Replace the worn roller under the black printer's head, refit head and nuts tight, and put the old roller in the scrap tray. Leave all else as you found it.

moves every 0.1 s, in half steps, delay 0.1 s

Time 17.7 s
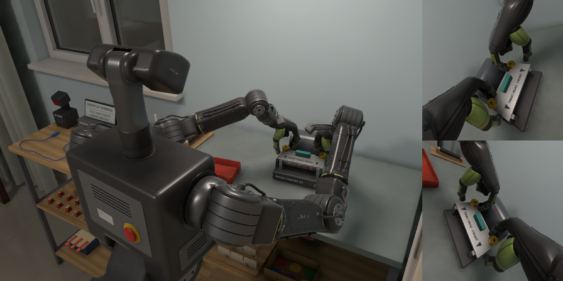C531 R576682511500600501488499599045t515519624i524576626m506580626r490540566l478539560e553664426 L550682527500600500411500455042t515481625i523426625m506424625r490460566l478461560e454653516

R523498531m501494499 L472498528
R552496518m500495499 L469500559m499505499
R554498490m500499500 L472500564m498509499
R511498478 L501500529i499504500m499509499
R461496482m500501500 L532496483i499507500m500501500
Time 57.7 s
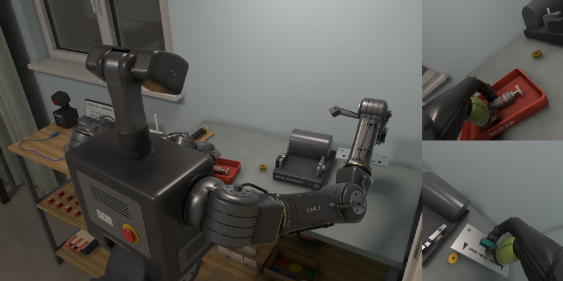C531 R607674505500600500547500588008t515535624i525557626m509558625r490540560l481535560e562653422 L484702536509598519460521411015t513469624i525440625m506439625r490457556l478458551e396654527

hold
hold
hold
Lt503483495i498510497m500508496
L497506499t501494499i499503499m500503499
L497504499t500501500i500499500m500499500
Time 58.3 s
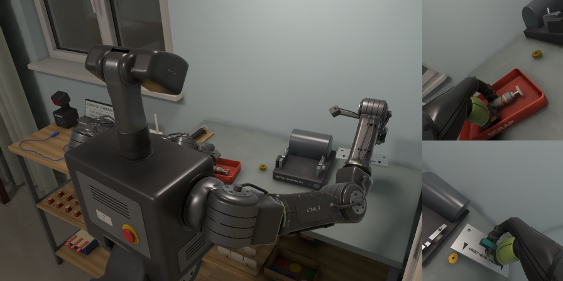C531 R607674505500600500547500588008t515535624i525557626m509558625r490540560l481535560e562653422 L484702536509598519460521411015t513469624i525439625m507438625r490457556l478458551e396654527

L497500499t500503500i500497500m499497500
L496486497t500505500i500496500m500496500
L496466497t501515500i500486499m500488499r500500503l500502503
L498432501497494499500i499487499m500489500r500501504l500501503
L497412508494484501500t501507500i499492500m500494500r500502507l501502506
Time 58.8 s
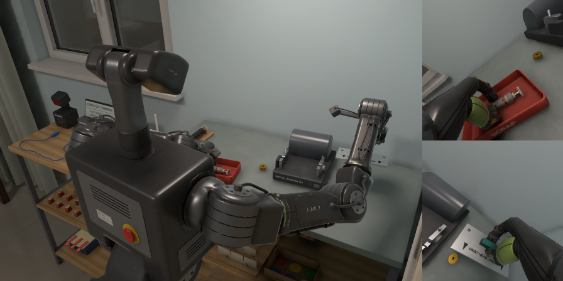C531 R607674505500600500547500588008t515535624i525557626m509558625r490540560l481535560e562653422 L483697536508598519460520410036t514479624i525428625m506428625r490457558l478459552e396651528

L491418536488468504500t501500500i499499500l501501503
L485438566482454505500r499499503e532464515
L479464590479442504500r500500502l500500502
L476484598481434503500r500500502
L474496601486428503500
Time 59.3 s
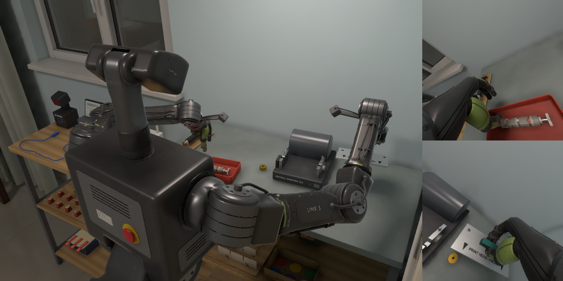C531 R607674505500600500547500588008t515535624i525557626m509558625r490540560l481535560e562653422 L480681551501600506498506400042t515482624i523425625m506425625r490459564l478460557e404645531

L474498601491426505500r500501501l500500502
L475498600497426504500r500501501
L474496599504428503500
L474500599509434504500e570478500
L475504596511440503500e577478496
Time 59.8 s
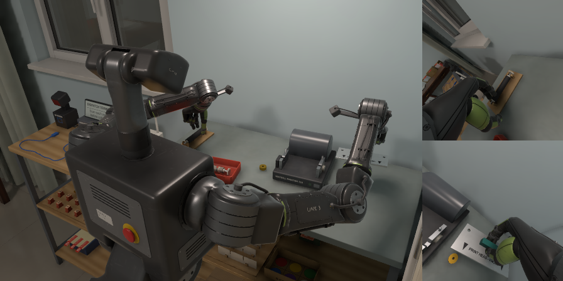C531 R607674505500600500547500588008t515535624i525557626m509558625r490540560l481535560e562653421 L473682578497600499560501420042t515482624i523425625m506425625r490460566l478460559e420642531

L480522575511454503500
L486542548509468504500
L492542524508484503500
L495530507
L497514499
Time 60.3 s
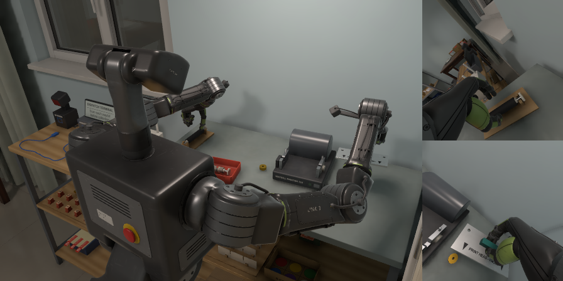C531 R607674505500600500547500588008t515535624i525557626m509558625r490540560l481535560e562653421 L470690592494600503582507443042t515482624i523425625m506425625r490460566l478460559e432643529

hold
L499498498
hold
hold
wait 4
L494500488
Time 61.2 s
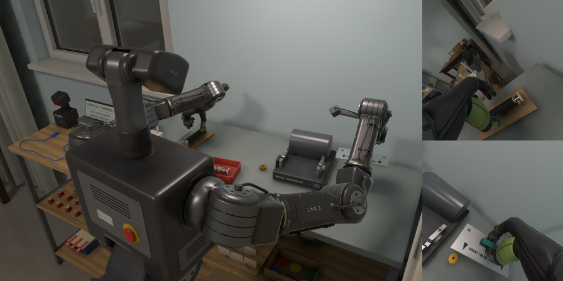C531 R607674505500600500547500588008t515535624i525557626m509558625r490540560l481535560e562653421 L469691592494600504582508443042t515482624i523425625m506425625r490460566l478460559e431643529

L489504479
L489502483
L494498492
hold
hold
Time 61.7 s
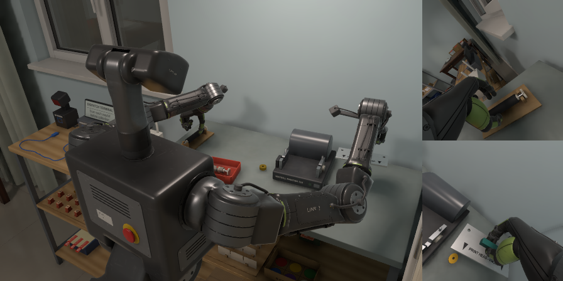C531 R607674505500600500547500588008t515535624i525557626m509558625r490540560l481535560e562653421 L468692590494600504582508443042t515482624i523425625m506425625r490460566l478460559e428645529

hold
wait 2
L499518498t500489500i500511500m500511500
L500538500500502500500
L499540498t500490500i500511500m500512500
L497524499t500491500i500504500m500505500
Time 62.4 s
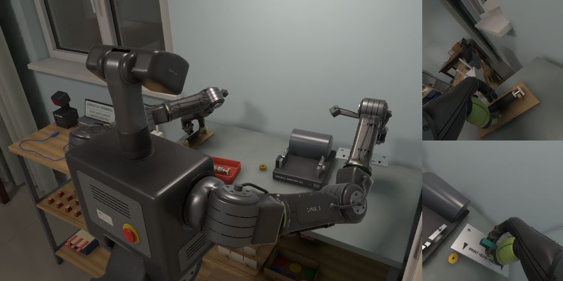C531 R607674505500600500547500588008t515535624i525557626m509558625r490540560l481535560e562653421 L468697590494600504581508442023t515472624i523435625m506435625r490460566l478460559e429647529

L497510499t500498500i500504500
Lt501498499i500502499m500503499
Lt501488496i499507498m499508497r500500498l501500498
Lt503477491i498511496m499512494r500500497
Lt503475490i498512496m499512494r500500497l501500497
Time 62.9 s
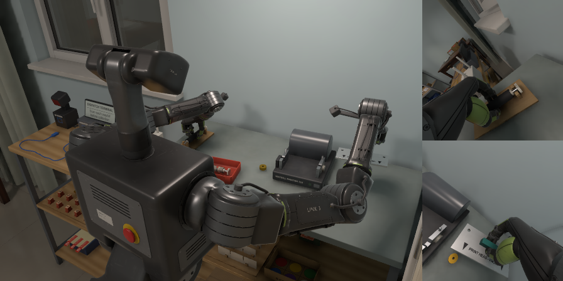C531 R607674505500600500547500588008t515535624i525557626m509558625r490540560l481535560e562653421 L468700590494600504581508442015t515469624i523439625m506439625r490460565l479460558e429648528

Lt503475491i498513496m500513495r500500497
L498496496t502476491r500500497l500500498
Lr500500497l500500498
Lr500500497l500499498
hold
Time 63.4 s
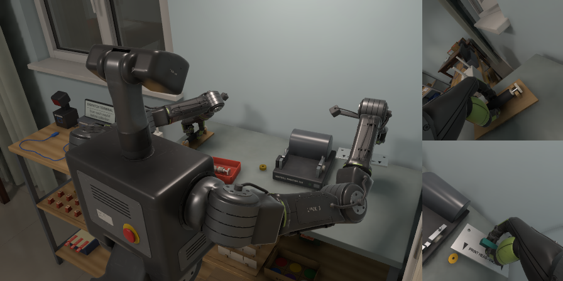C531 R607674505500600500547500588008t515535624i525557626m509558625r490540560l481535560e562653421 L468700590494600504581508442013t515468624i523439625m507440625r490460560l479460554e429648528

Lm498512494r500499497l500499498
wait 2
Lr499499499l500499498
hold
L501496497
Lr500498499
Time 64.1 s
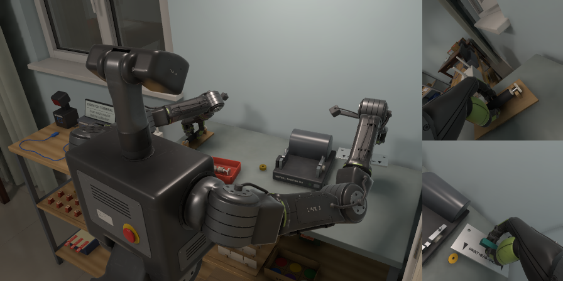C531 R607674505500600500547500588008t515535624i525557626m509558625r490540560l481535560e562653421 L468700590494600504581508442013t515468624i523439625m505440625r490459557l478458551e429648528

hold
L498496496
hold
Ll501501504
hold
hold
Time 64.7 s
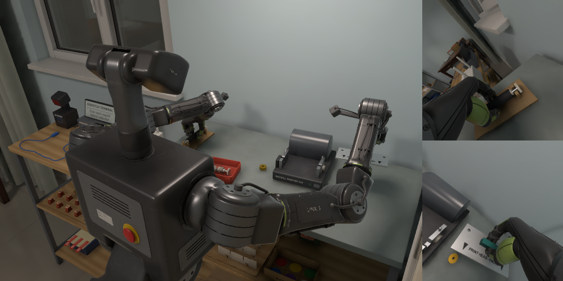C531 R607674505500600500547500588008t515535624i525557626m509558625r490540560l481535560e562653421 L468699590494600504581508442013t515468624i523439625m505440625r490457556l478459553e429648528

Ll501502502
hold
Ll502502502
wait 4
L499474498
L498448496500502500500
L496422497496506502500e497462511
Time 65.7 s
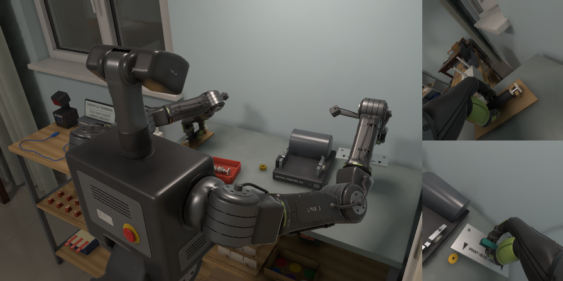C531 R607674505500600500547500588008t515535624i525557626m509558625r490540560l481535560e562653421 L468696590494600504581508442013t515468624i523439625m505440625r490457556l480462556e428646529

L500408496493510504500e501452511
L517402485491516505500e511448508
L536414470492520506500
L560444451492524506500
L578476437490528507500e545488488
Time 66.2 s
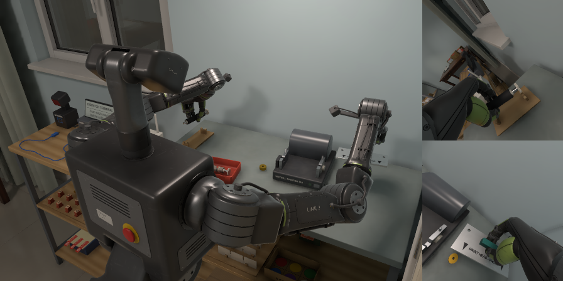C531 R606674505500600500547500588008t515535624i525557626m509558625r490540560l481535560e562653421 L472676587491600500574507433013t515468624i523439625m505440625r490457556l480462556e429637531

L586492431492532506500e547488487
L587496428495536503500e545492488
L586498426496538502500e544502484
L584498427498540501500e541502483
L584498427503544501500
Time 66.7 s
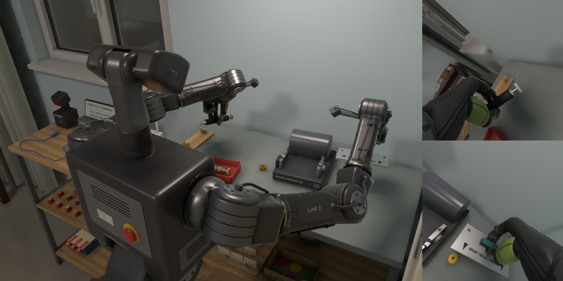C531 R607674505500600500547500588008t515535624i525557626m509558625r490540560l481535560e562653421 L497673567485599498547505412013t515468624i523439625m505440625r490457556l480462556e442635527

L582498428508546498500
L584498427511546495500
L581498427514546493500
L581498427518546491500e530502484
L581498427520546490500e528502484
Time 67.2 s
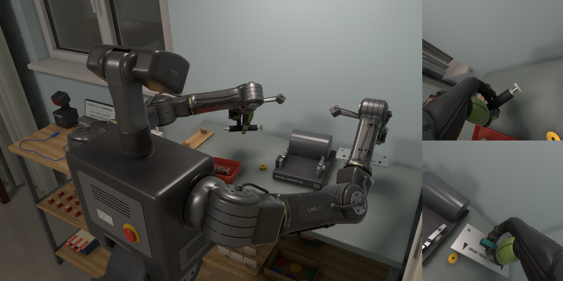C531 R607674505500600500547500588008t515535624i525557626m509558625r490540560l481535560e562653421 L520673549490599513506514401013t515468624i523439625m505440625r490457556l480462556e450636523

L581498427521546489500e533502481
L579498426525544487500
L577500427527540486500
L580500427525538487500
L580502427523534488500e545502465
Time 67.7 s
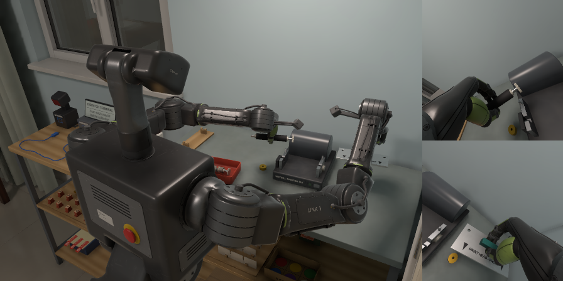C531 R607674505500600500547500588008t515535624i525557626m509558625r490540560l481535560e562653421 L541673532507594533473534410013t515468624i523439625m505440625r490457556l480462556e457637518

L575506432520528487500
L560524446515518490500
L542546463506508495500
L520546483
L504534494
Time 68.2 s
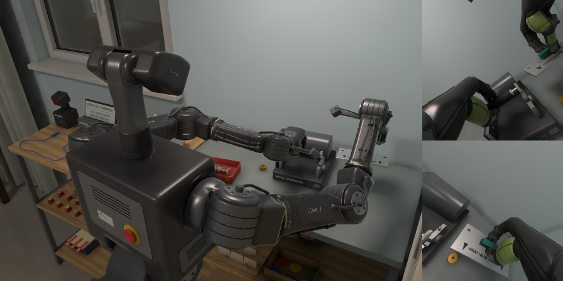C531 R607674504500600500547500588008t515535624i525557626m509558625r490540560l481535560e562653421 L560679516523587544459550424013t515468624i523439625m505440625r490457556l480462556e468641508

L496516500
hold
hold
hold
hold
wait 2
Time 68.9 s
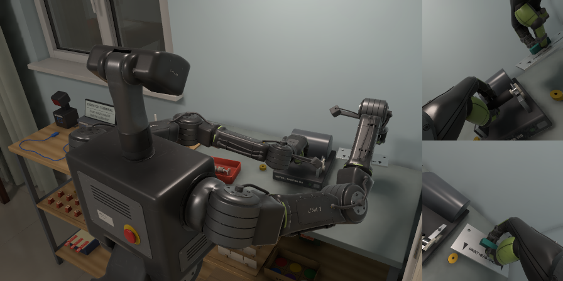C531 R607674505500600500547500588008t515535624i525557626m509558625r490540560l481535560e562653422 L561684516523587544459550424013t515468624i523439625m505440625r490457556l480462556e468644506

hold
hold
hold
L496496502
L495498503
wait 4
L497500504499504498500
L498504505499506498500
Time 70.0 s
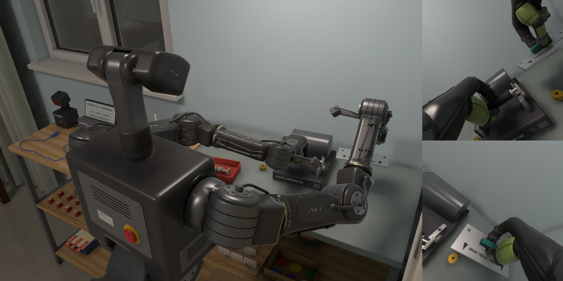C531 R607674505500600500547500588008t515535624i525557626m509558625r490540560l481535560e562653421 L560684516523587544459550424013t515468624i523439625m505440625r490457556l480462556e468644507

L496504506499506498500
L498504501500506500500
L498506501
L497508499
L497506499
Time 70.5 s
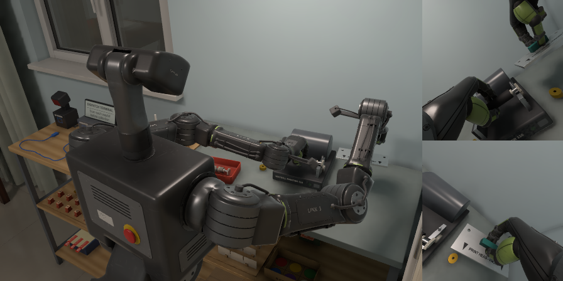C531 R607674505500600500547500588008t515535624i525557626m509558625r490540560l481535560e562653422 L561686517526587542455550426013t515468624i523439625m505440625r490457556l480462556e466646508

L497506499
L497506499e497516495
L496506500e496524493
L496506500e496522493
L496506500e497516495
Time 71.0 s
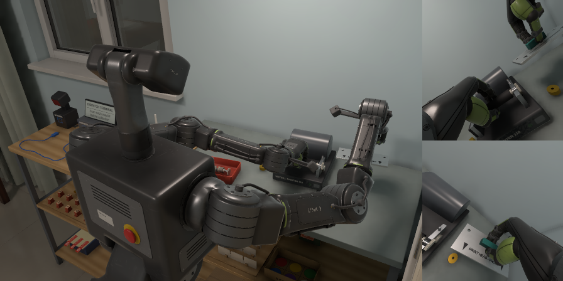C531 R607674505500600500547500588008t515535624i525557626m509558625r490540560l481535560e562653421 L561688517526587542455550426013t515468624i523439625m505440625r490457556l480462556e466649507

L497508499
L497508499
L497506499
L497504499
hold
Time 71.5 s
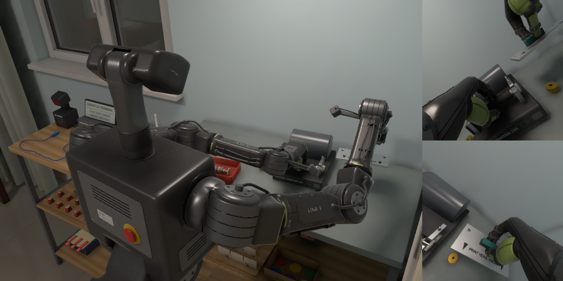C531 R607674505500600500547500588008t515535624i525557626m509558625r490540560l481535560e562653421 L561691517526587542455550426013t515468624i523439625m505440625r490457556l480462556e465652506

hold
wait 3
Lt501487496i499506498m500506497l500501501
Lt501500500i500501500m500501500l500500501
L496494500t500502500i500498500m500498500l500499500
L496490500t500504500i500496500m500496500l500499499
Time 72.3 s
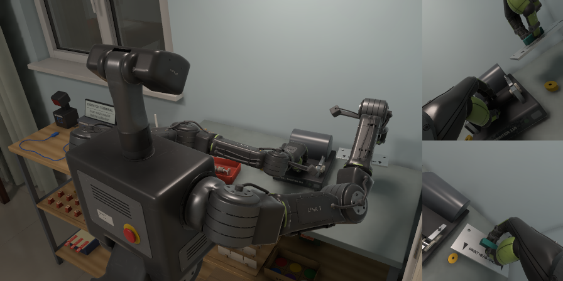C531 R607674505500600500547500588008t515535624i525557626m509558625r490540560l481535560e562653421 L561691517526587542455550426016t515470624i523439625m505439625r490457556l479462557e465652506

L494476496t500509500i500489500m500488500r500501502l500500501
L490458494t500515500i500486500m500485500r500502506
L480436501496506502500t500511500r500501504
L471426513491512509500t500505500i501495500m501495500r500503504l500500501e469454545
L452446529487520514500r500502504
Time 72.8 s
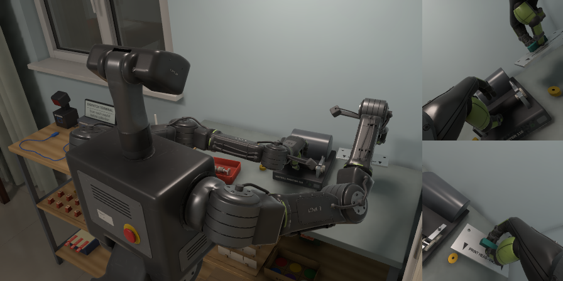C531 R607674504500600500547500588008t515535624i525557626m509558625r490540560l481535560e562653421 L559683517526587541454549426044t515484624i523425625m505424625r490458560l479462558e464649509

R494494501 L438476541484526517500l500499501
R480494506 L430494547481528521500t500499500
R463496512 L429496546481528521500r500500502
R438498519 L431496545481528519500e420476541
R414496526 L434502543482528518500r500499501
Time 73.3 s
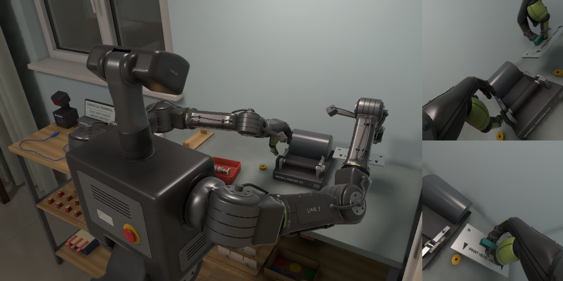C531 R602674506500600500547500588008t515535624i525557626m509558625r490540560l481535560e561656422 L542677528517596521429527434045t515484624i524423625m506423625r490460565l478461559e440640527

R402496532 L446524535482528518500
R401498535 L458552528482526518500
R401498535 L479574515484522517500l500500501
R404498532 L494580505488518515500
R413500527 L500564500491512509500
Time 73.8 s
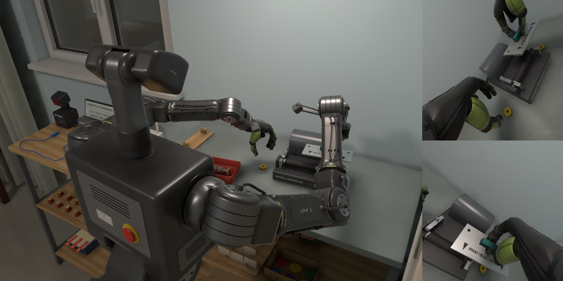C531 R576674516500600500547500588008t515535624i525557626m509558625r490540560l481535560e554661428 L531689534504600503413505450045t515484624i524423625m506423625r490460566l478461560e432643529

R424502523500502500500e476506524 L501538497496508505500
R449504515 L499516498
R472508507
hold
hold
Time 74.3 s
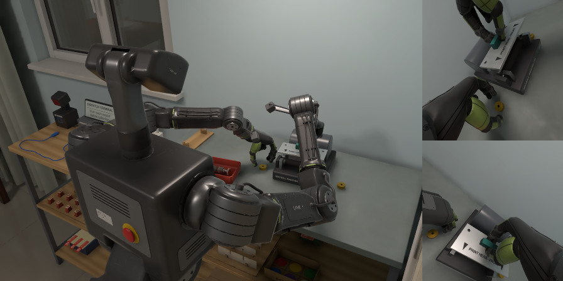C531 R563676520500600500548500588008t515535624i525557626m509558625r490540560l481535560e550663432 L531697535500600500411500455045t515484624i524423625m506423625r490460566l478461560e432645528

hold
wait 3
R499498498
hold
hold
hold
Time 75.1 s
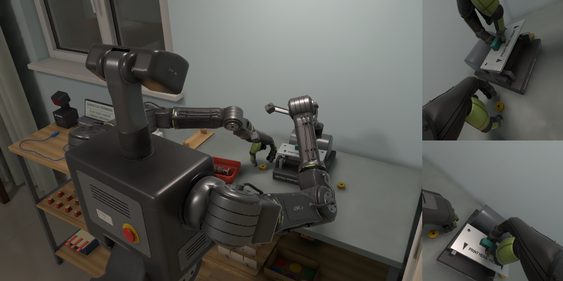C531 R562677521500600500548500588008t515535624i525557626m509558625r490540560l481535560e550663432 L531697535500600500411500455045t515484624i524423625m506423625r490460566l478461560e432645528

hold
hold
L500498496
R500496496
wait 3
R499498498
R499502498502502499500
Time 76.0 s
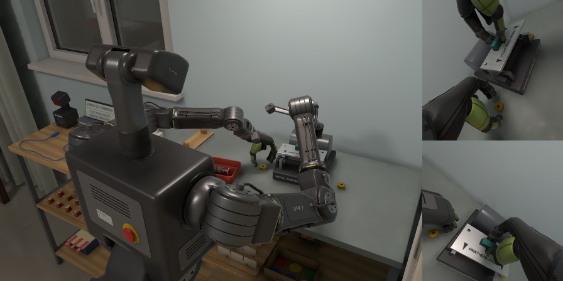C531 R563677520500600500548500588008t515535624i525557626m509558625r490540560l481535560e550663431 L531697534500600500411500455045t515484624i524423625m506423625r490460566l478461560e432645528

R501504497503504501500
R501504497503504501500
R502504499
R499506498
R499506498502500499500
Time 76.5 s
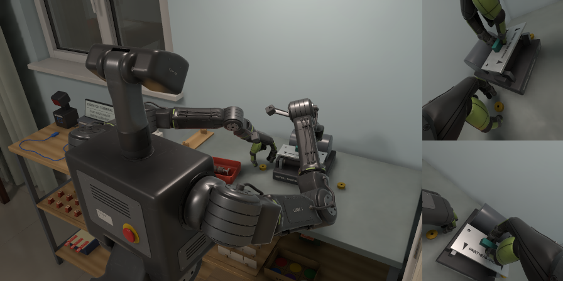C531 R563678520500600501550499587008t515535624i525557626m509558625r490540560l481535560e549665431 L531697534500600500411500455045t515484624i524423625m506423625r490460566l478461560e432645528

R499506498
R499508498
R499508498
R498508496
R498506496
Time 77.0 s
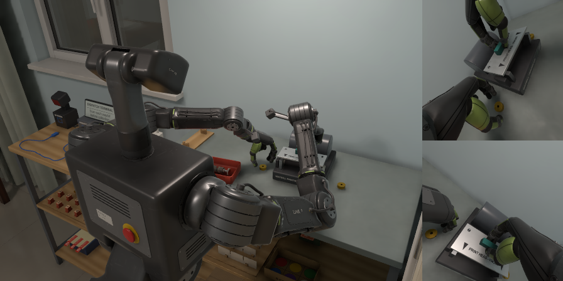C531 R563681520500600502550498587008t515535624i525557626m509558625r490540560l481535560e549666430 L531697534500600500411500455045t515484624i524423625m506423625r490460566l478461560e432645528

R499504498
hold
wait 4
Rt501515495i498493498m498492497l500499501
Rt500499500i500499500m500499500l500501500
R499496498t500498500i500502500m500502500l500501500
